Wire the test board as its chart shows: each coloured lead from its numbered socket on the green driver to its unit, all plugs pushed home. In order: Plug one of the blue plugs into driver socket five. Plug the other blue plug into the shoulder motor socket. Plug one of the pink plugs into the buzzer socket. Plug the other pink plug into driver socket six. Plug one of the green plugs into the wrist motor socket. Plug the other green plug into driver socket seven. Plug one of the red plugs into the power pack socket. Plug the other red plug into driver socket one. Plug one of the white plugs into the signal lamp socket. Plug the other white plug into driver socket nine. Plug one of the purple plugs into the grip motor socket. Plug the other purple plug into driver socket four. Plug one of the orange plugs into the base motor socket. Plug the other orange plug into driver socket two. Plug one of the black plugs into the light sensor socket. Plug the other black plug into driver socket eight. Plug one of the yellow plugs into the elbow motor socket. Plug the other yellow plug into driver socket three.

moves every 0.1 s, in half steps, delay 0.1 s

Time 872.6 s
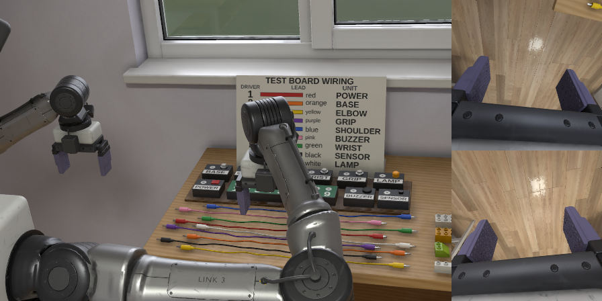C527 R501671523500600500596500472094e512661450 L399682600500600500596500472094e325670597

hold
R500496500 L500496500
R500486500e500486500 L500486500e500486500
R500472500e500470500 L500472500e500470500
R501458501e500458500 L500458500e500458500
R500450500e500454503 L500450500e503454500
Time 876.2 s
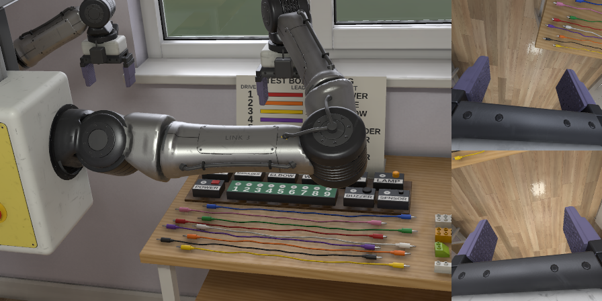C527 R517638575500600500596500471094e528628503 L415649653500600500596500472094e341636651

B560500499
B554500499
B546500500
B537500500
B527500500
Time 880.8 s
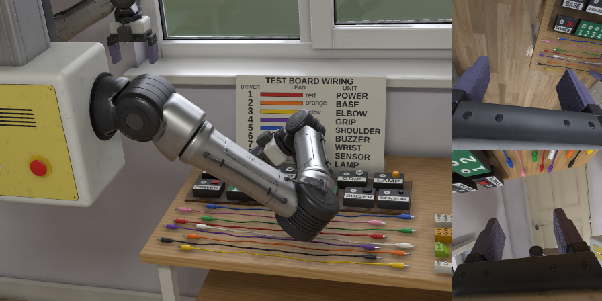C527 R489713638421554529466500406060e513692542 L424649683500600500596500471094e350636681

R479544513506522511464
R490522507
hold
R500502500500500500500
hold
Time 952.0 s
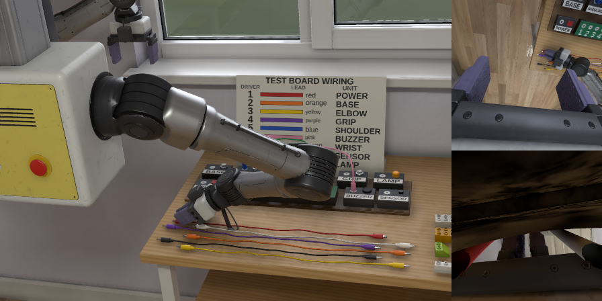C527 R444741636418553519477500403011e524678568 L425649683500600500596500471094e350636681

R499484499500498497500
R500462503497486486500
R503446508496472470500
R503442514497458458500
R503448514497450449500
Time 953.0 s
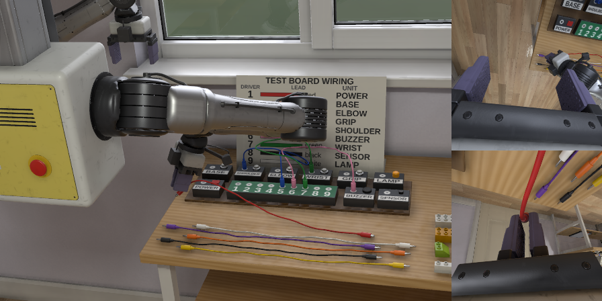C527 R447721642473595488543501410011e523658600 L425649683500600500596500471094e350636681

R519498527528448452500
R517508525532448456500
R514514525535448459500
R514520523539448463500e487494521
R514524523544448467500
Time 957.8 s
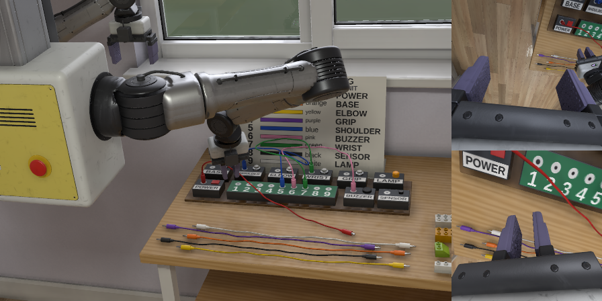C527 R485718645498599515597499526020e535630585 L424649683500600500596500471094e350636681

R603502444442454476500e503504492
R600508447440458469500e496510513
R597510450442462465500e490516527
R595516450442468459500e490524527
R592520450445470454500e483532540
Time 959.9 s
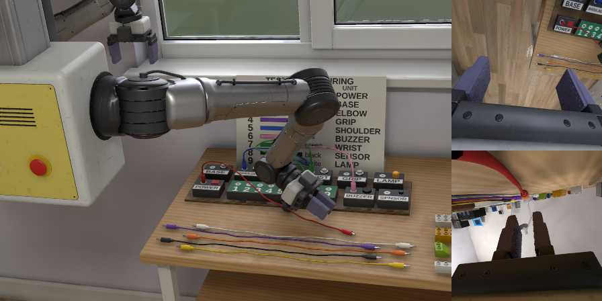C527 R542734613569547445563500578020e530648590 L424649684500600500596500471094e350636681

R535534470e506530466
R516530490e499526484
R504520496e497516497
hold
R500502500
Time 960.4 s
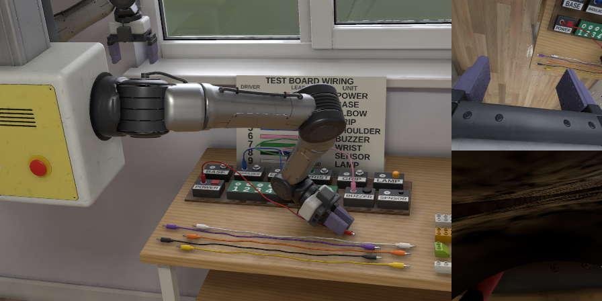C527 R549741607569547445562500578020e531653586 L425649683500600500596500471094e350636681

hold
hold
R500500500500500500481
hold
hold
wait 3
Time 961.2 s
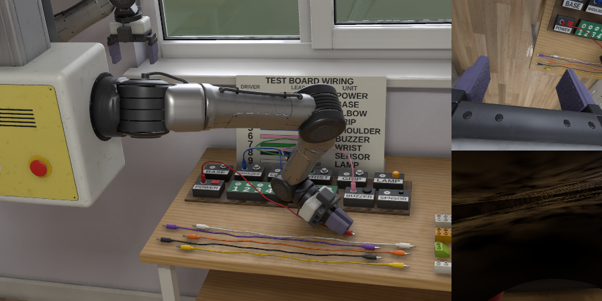C527 R549741607569547445562500578011e531653586 L425649683500600500596500471094e350636681

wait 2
R499494501
R496482504
R487458513
R476436521503500503500
R459418536510504513500
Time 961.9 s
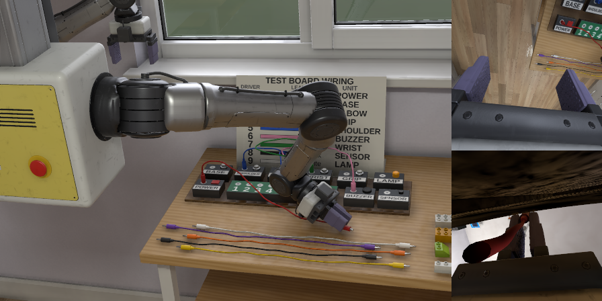C527 R547735609569548446562500578011e533649584 L424649683500600500596500471094e350636681

R448404544517510523500
R439398550524514530500
R435398554530516532500e514446472
R431400555531516534500e510450479
R428400558534518534500e507458482
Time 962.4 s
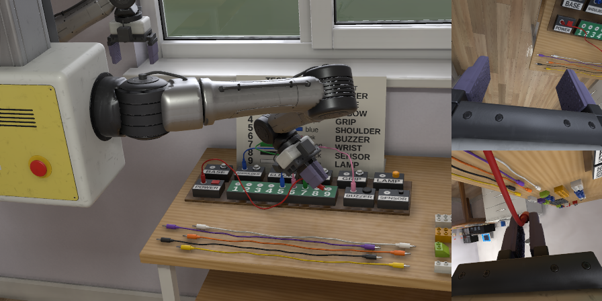C527 R531709621550573453570499572011e537635577 L425649683500600500596500471094e350636681

R425402558535522532500e506462486
R422402558534522531500
R418404560534522528500
R417406561535524527500
R417410567535528524500
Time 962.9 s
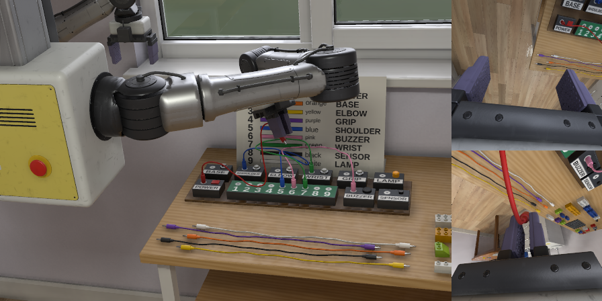C527 R510682637519595474582499557011e537626577 L425649683500600500596500471094e350636681

R415414574535528521500
R420424589535528518500e486472548
R430440602534530517500
R447468619534532514500
R465502629534534511500
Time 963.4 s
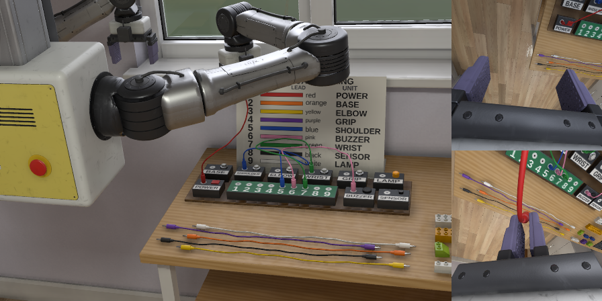C527 R490662660499600503594500533011e532621591 L425649683500600500596500471094e350636681

R484544625534534508500
R498578607531534506500e479534547
R503606571528534503500
R504620533527536501500
R500622480525536500500
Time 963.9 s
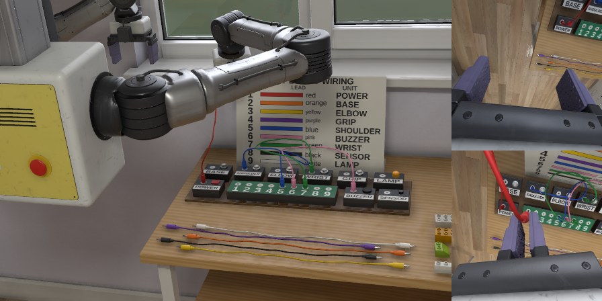C527 R487680686499595530600500502011e528631600 L425649684500600500596500471094e350636681

R491614438524534498500
R485604415520532497500
R483600412514528497500
R483602429507518499500e503548472
R486604452503508500500
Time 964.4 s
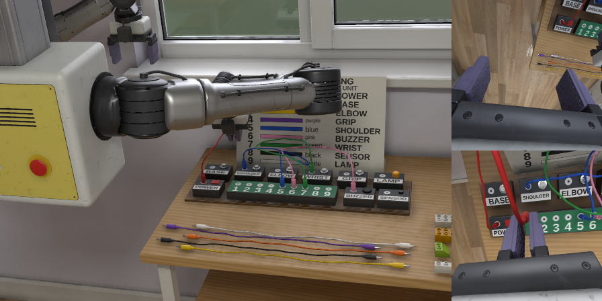C527 R484709668512588545596500474011e531646589 L424649683500600500596500471094e350636681

R493590476
R497570492
R500548500
R500534500
R500526500
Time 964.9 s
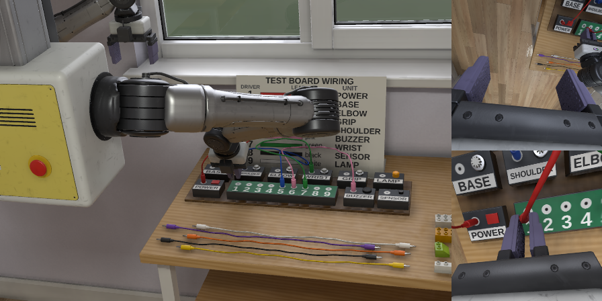C527 R483728664513588546596501472011e529655589 L425649683500600500596500471094e350636681

R501522499
R500516497
R499512499
R500508500
hold
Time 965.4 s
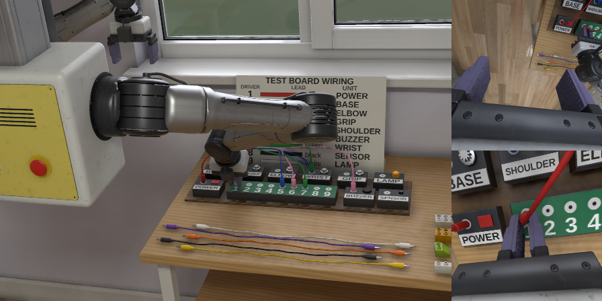C527 R483733664513588546596501472011e528657589 L425649683500600500596500471094e350636681

hold
R500508500
R499512499
R500514497e499500504
R500516497
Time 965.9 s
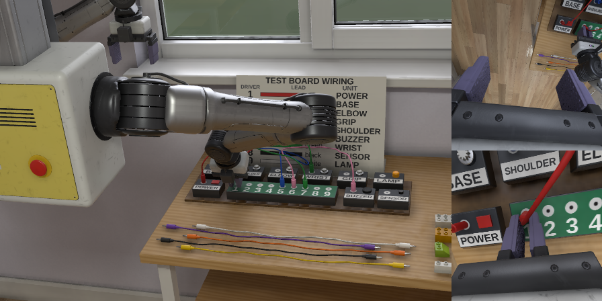C527 R483733663513588547596501472011e528658589 L425649683500600500596500471094e350636681

R499518496
R500516494
R500516494
hold
hold
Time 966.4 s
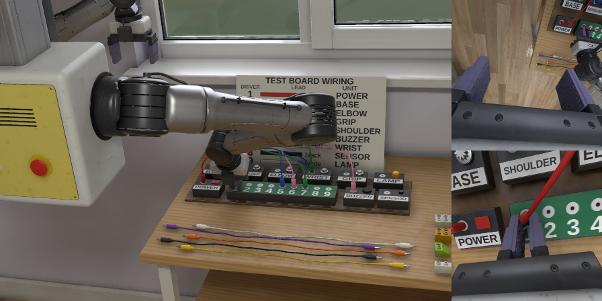C527 R483734664513587547596501472011e528658589 L425649684500600500596500471094e350636681

R499508496496500501514
R499502499496500501508
hold
hold
hold
R501500499
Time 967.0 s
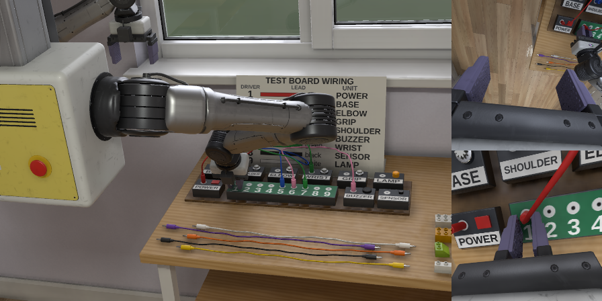C527 R483734664512588546596501472019e528658589 L424649684500600500596500471094e350636681

R500494494
R500484489
R501460473
R508442452499494499500
R532442431490474501500
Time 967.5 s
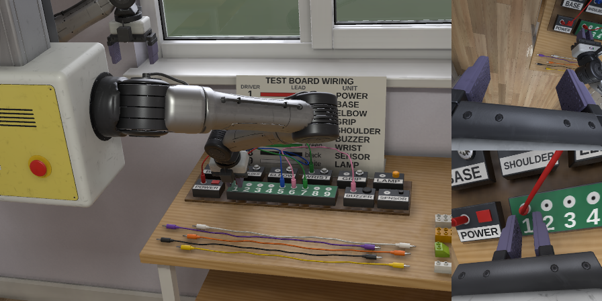C527 R483728659512588546596501473019e531653584 L424649684500600500596500471094e350636681

R553456418480452503500
R568468421476442502500e531422412
R570480429472438500500e519434429
R577488433467438496500e511454441
R582492429463438492500
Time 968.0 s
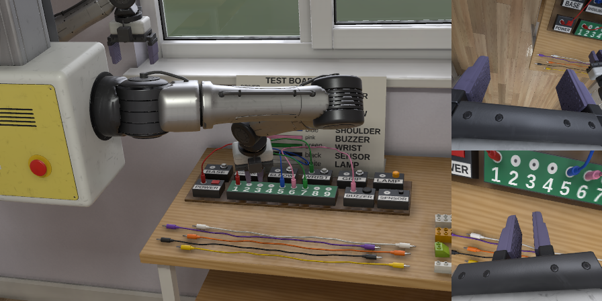C527 R499719639495596528598500519019e539637562 L425649683500600500596500471094e350636681

R587494426460438486500
R592496427460440480500
R593500429459442473500
R594504427459446465500
R596508429460450458500
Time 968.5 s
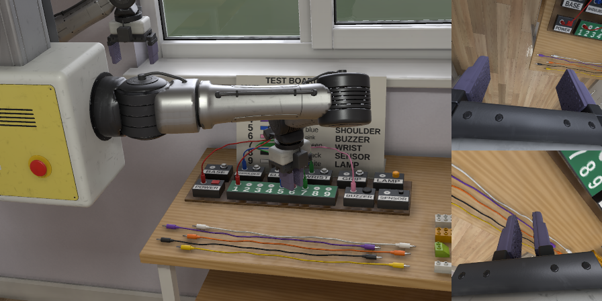C527 R523718620508599492574500568019e539634554 L425649683500600500596500471094e350636681

R596512429462454453500e500498494
R596516432463458449500
R594520436466460444500
R593530437469464438500e497530500
R589536442474470438500e497536506
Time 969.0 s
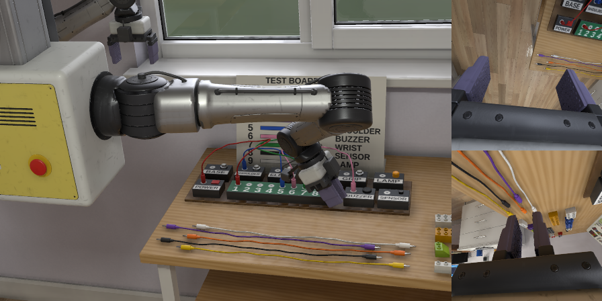C527 R548722602557578474541500591019e539636552 L425649683500600500596500471094e350636681

R576544454483478452500e496538510
R563546467490486470500
R541538479494494486500
R520524491
R507512499
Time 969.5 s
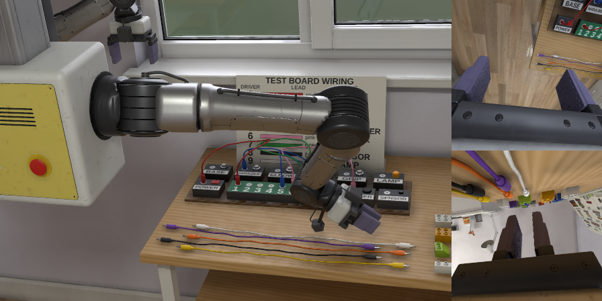C527 R564732593581554476528500596019e538643555 L425649683500600500596500471094e350636681

hold
hold
R507500499
R520502494
R548510486500504500500
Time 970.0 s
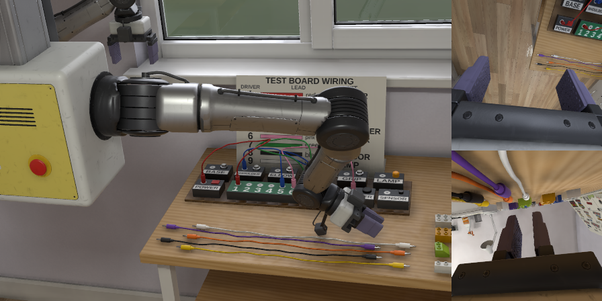C527 R566733592581554476528500596019e538643555 L424649683500600500596500471094e350636681

R569520478500506500500
R559530483500506500500
R535534490
R516528496
R504516499
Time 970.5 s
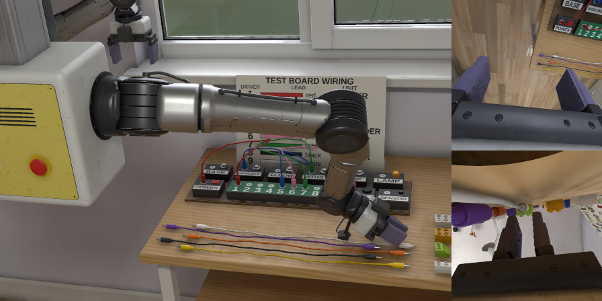C527 R579740589580554473532500595019e538647557 L424649684500600500596500471094e350636681

R500508500
hold
hold
R500500500500500500481
hold
hold
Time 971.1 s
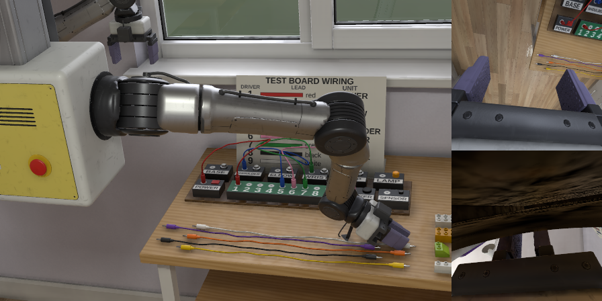C527 R579741589580554473532500595015e537647558 L425649683500600500596500471094e350636681

hold
hold
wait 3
R499494499
R500482500
R499456504503502506500
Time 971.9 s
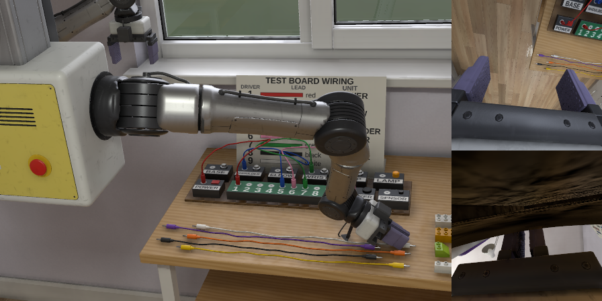C527 R579740588580554473532500595011e538646557 L424649683500600500596500471094e350636681

R497432508506504514500
R499410516511514531500
R497402523520522548500
R493402535527528555500
R487408547530530555500
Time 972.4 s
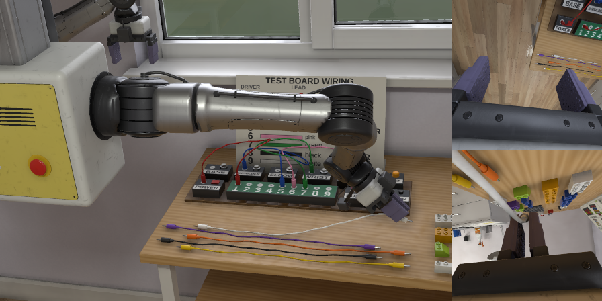C527 R578719593559576472543500590011e538634540 L425649683500600500596500471094e350636681

R483424562531534554500
R483440576534538551500
R489458588537542545500
R495470593538544541500
R503480596540546534500e507500555
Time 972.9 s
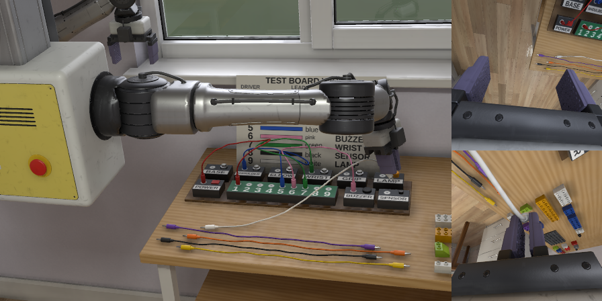C527 R574702612510599489571500570011e539632547 L425649683500600500596500471094e350636681

R512488596540550528500e503500554
R516492595540554522500e502504549
R517496593540556517500
R516502592540558511500
R517508590537560508500
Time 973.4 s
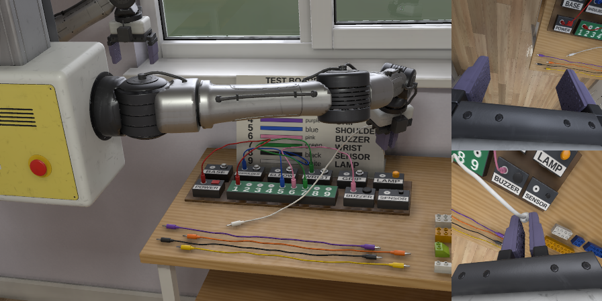C527 R577699638491596527596501528011e539633560 L425649683500600500596500471094e350636681

R516518586534562503500
R514534579530562498500
R507568555523552497500e496524538
R502600530514536497500
R499604510508520497500
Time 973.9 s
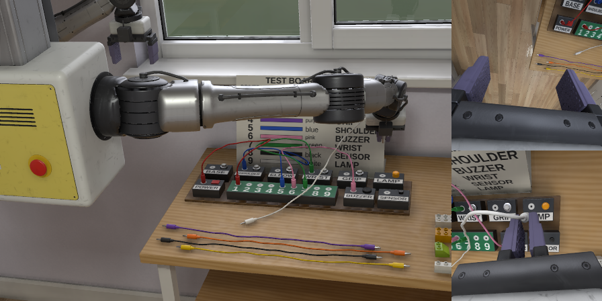C527 R581710657510585551597502477011e538640570 L425649684500600500596500471094e350636681

R499590499
R500566497
R501544499
R500530500
R500522497
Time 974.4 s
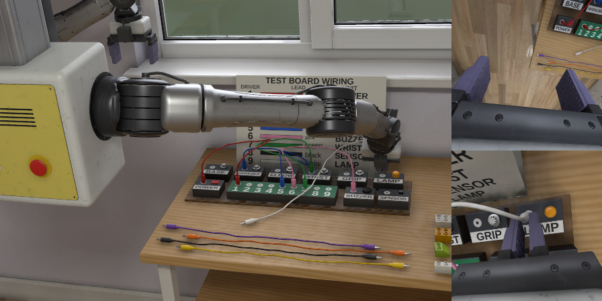C527 R581729658514584553596502472011e535649575 L424649683500600500596500471094e350636681

R499516499
R499512499
R499508499
hold
hold
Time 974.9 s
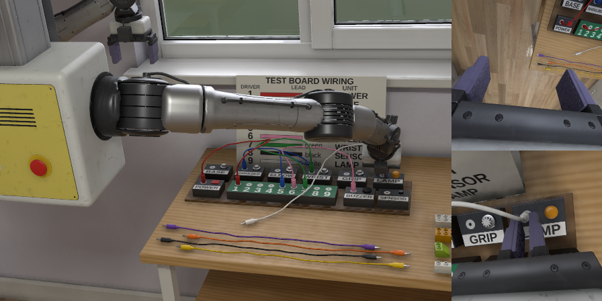C527 R581731658514584553596502472011e534651575 L425649683500600500596500471094e350636681

hold
hold
R497508497493500501500
R497514497487500504500
R496514499483498506500
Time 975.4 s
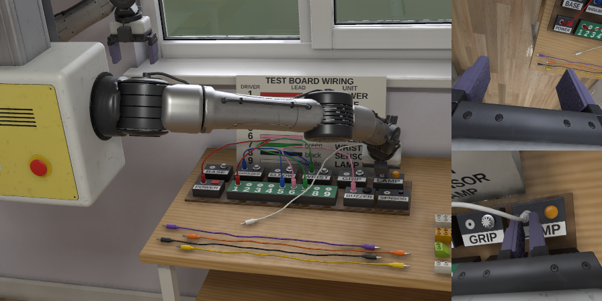C527 R581732658514585551596502472011e534651577 L425649683500600500596500471094e350636681

R496514496480498506500
R494516494480500506500
R493520493483500506500
R494518494487500504500
R494516494
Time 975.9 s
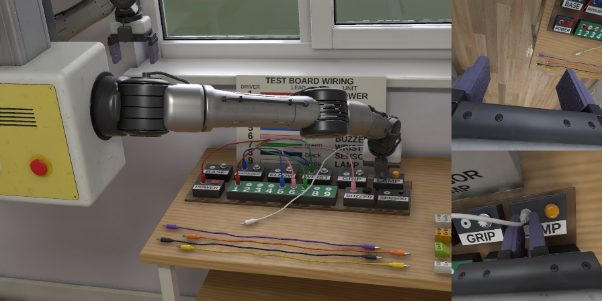C527 R581734658510591539596502472011e532652583 L425649684500600500596500471094e350636681

hold
hold
R496508496496498501515
R499502499496498501509
R500500500497500500500
hold
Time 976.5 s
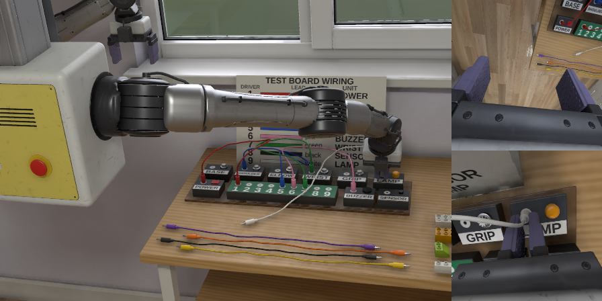C527 R580734657509592538596502472014e532652584 L425649683500600500596500471094e350636681

hold
R500498500
R497494497e504486499
R499482493
R499456487
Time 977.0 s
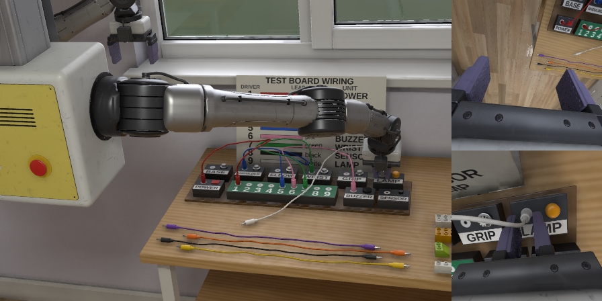C527 R580733657509592537596502472020e533650583 L424649683500600500596500471094e350636681

R496430482499502501500
R493402479487508504500
R491386475475516509500
R489380463463524514500
R481390445455528520500e506440491
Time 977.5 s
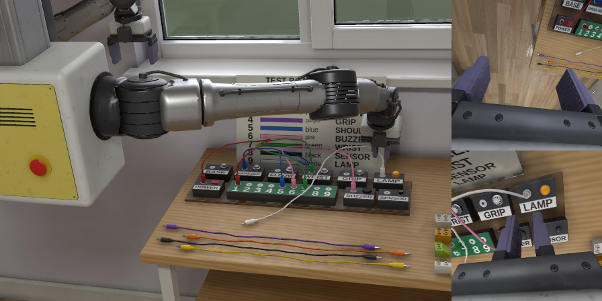C527 R578709651508597525593502464020e538634573 L425649683500600500596500471094e350636681

R460430418453532524500
R437476401453534527500
R406516418452532531500
R381532455455532534500
R368540488458532537500e494512534
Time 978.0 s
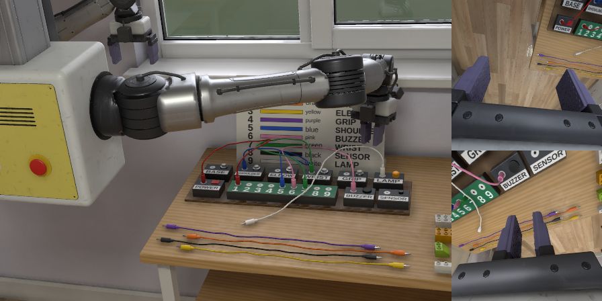C527 R562699631486598484578501438020e539629568 L425649683500600500596500471094e350636681

R367544501461532537500e492518548
R367546509463530540500e489532554
R369548513466530543500e486540554
R373554515469532545500e483548551
R377560513472532545500e480558545
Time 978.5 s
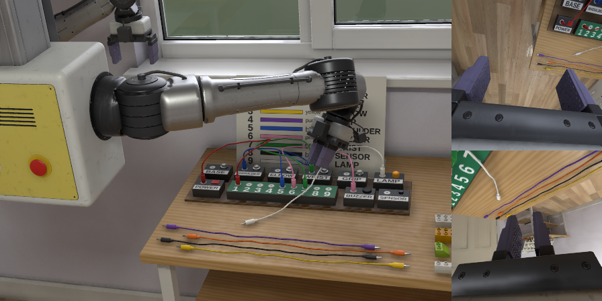C527 R527711632447576463557500418020e535638581 L424649683500600500596500471094e350636681

R385568510476530544500e478568540
R397570508480526540500
R421568503489518526500
R443558497496510513500
R467538496e490534501
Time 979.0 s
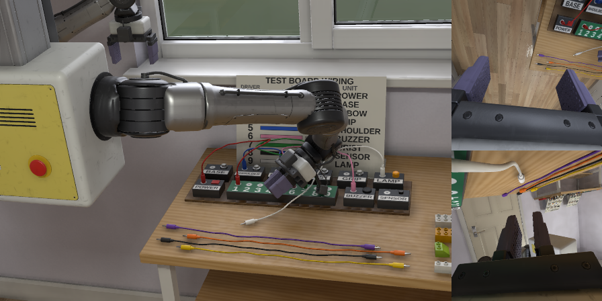C527 R501729633419548467538500408020e530654588 L424649683500600500596500471094e350636681

R486522497e494524497
hold
hold
hold
R500500500
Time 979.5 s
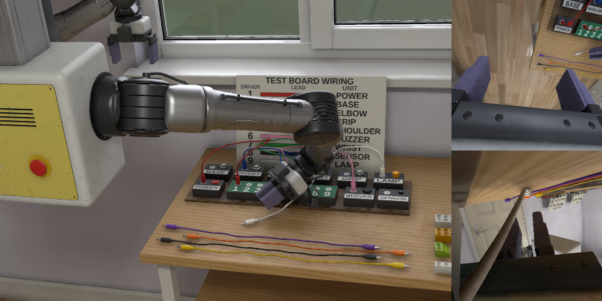C527 R498733633418547467537500407020e529657587 L425649683500600500596500471094e350636681

hold
R494502497
R486504492500502500500
R467514479500508500500
R455524472500510500500
R462530476500508500500
R479532487
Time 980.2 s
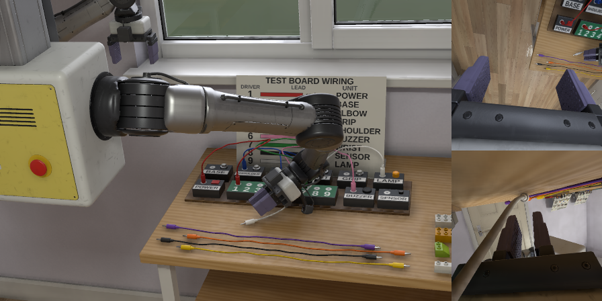C527 R491737628417547472532500405020e530658583 L425649683500600500596500471094e350636681

R492524497
R497514500
R500506500
R501502499
hold
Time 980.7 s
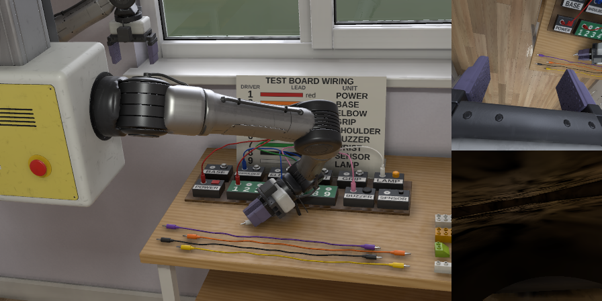C527 R489741627416547472531500405020e529660583 L425649683500600500596500471094e350636681

hold
R501502499500500500481
hold
hold
hold
hold
